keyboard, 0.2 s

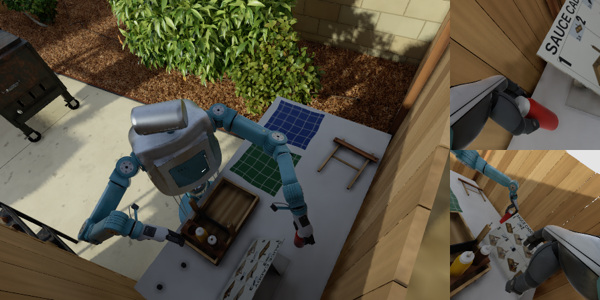R -357 1007 312, 25 97 -6, 94 -26 -22, 81, tips 15 -1 124, 21 95 125, 4 94 125. L 152 1146 354, 0 100 0, -43 0 90, 42, tips 16 -17 124, 21 -75 125, 3 -74 125. Base. Camera 1330, -12 81 58, 99 15 0

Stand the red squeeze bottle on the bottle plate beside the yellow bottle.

L> r49 x15
